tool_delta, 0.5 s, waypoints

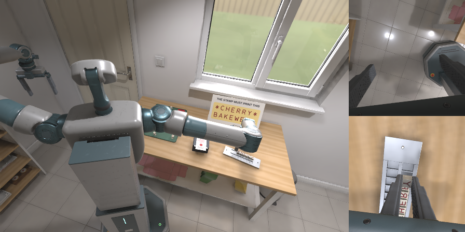R 509 1045 806, 0 100 0, 47 0 89, 18. L -783 655 893, 0 100 0, 98 0 18, 128. Base. Camera 1112, 3 67 74, 100 -4 0

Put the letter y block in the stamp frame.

R500500516500500500482 L500500500500500500500 B500500500
